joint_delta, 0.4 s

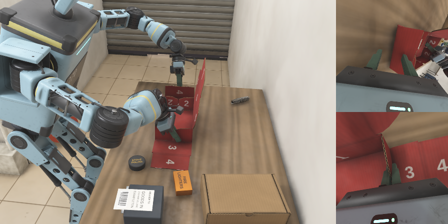R joints 100 31 -101 106 43 -73 90, 538 -121 18, 49 -3 -87, -6 -100 0, 3. L joints 102 56 -98 91 120 -49 15, 530 231 54, 9 -63 -77, -8 -78 63, 55. Torso joints 426. Base. Camera 560 -1042 799, -6 82 -58, 100 7 1

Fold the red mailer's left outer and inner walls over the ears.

R489495492488483511505497 L419479557465593521403500 B500500500
